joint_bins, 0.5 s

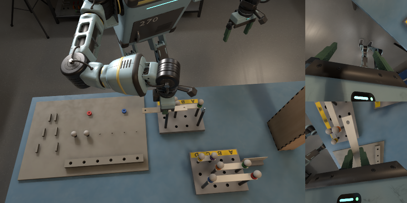R joints 110 36 -74 94 86 -103 -11, 535 -187 219, -1 0 -100, 93 -37 -1, 21. L joints 115 74 -76 140 -81 98 -114, 332 300 229, 0 0 -100, 0 -100 0, 110. Torso joints 411. Base. Camera 881 -406 923, -47 23 -85, 44 90 0

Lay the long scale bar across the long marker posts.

131 82 119 90 119 136 136 0 128 128 128 128 128 128 128 255 129 128 128 128
